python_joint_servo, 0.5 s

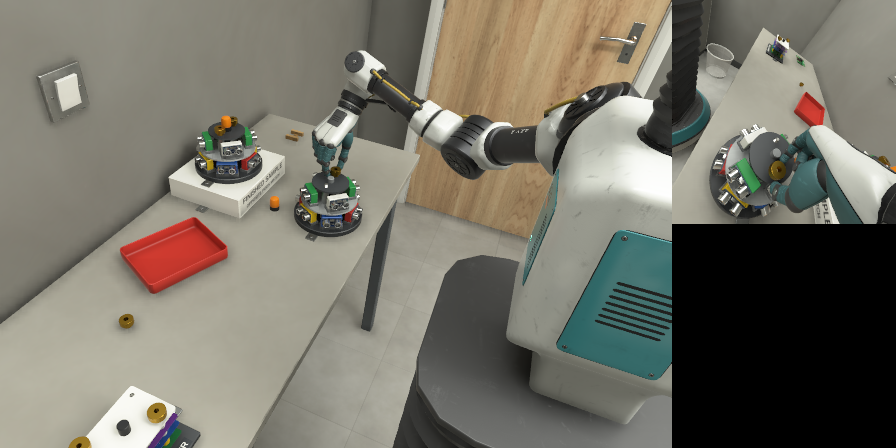R joints 37 42 66 73 -101 -77, 482 -457 120, 0 0 -100, 35 94 0, 16, tips 15 25 124, 16 69 126, 7 44 74, -10 40 66, -22 40 59. Torso joints 378. Base. Camera 148 464 737, 25 -74 -63, -92 -38 7
arm.servo_j([0.645, 0.741, 1.152, 1.268, -1.769, -1.339])
arm.gripper.move(0.016)
arm.move_thumb(0.015, 0.025, 0.124)
arm.move_index(0.016, 0.069, 0.126)
arm.move_middle(0.007, 0.044, 0.074)
arm.move_ring(-0.010, 0.040, 0.066)
arm.move_little(-0.022, 0.040, 0.059)
torso.move(0.378)
base.move(0.000, 0.000, 0.000)

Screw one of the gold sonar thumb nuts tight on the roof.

arm.servo_j([0.603, 0.763, 1.204, 1.291, -1.719, -1.262])
arm.gripper.move(0.006)
arm.move_thumb(0.015, 0.030, 0.124)
arm.move_index(0.015, 0.060, 0.126)
arm.move_middle(0.007, 0.044, 0.075)
arm.move_little(-0.021, 0.039, 0.059)
